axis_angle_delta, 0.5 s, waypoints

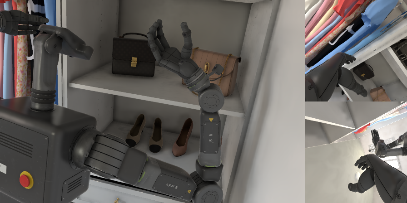R 194 -301 707, -39 13 91, 17 98 -7, 60, tips 15 9 124, 21 84 125, 4 85 125, -12 85 122, -27 87 110. L 215 168 666, 82 -57 -3, -57 -82 9, 96, tips 15 12 123, 21 -106 124, 4 -106 125, -13 -107 122, -28 -104 102. Camera -455 -548 754, 86 37 -35, 42 -90 10

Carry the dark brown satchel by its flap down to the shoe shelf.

right position: 3.1 -0.2 0.3; rotation: 0.22 0.53 0.82 34.8; gripper: 6.0; thumb: 0.0 0.0 0.0; index: 0.0 0.0 0.0; middle: 0.0 0.0 0.0; ring: 0.0 0.0 0.0
left position: 0.0 0.0 0.0
